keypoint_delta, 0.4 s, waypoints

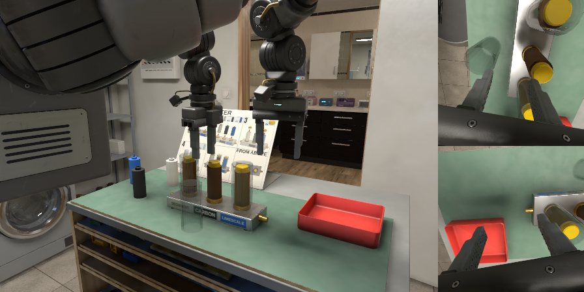R 132 166 644, 0 100 1, -92 0 38, 72. L -42 197 759, 0 100 0, 63 0 77, 50. Base. Camera 402, 0 23 97, 100 1 0

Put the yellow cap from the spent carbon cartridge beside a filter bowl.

R501500500 L527500544499500500499500500 B500500500
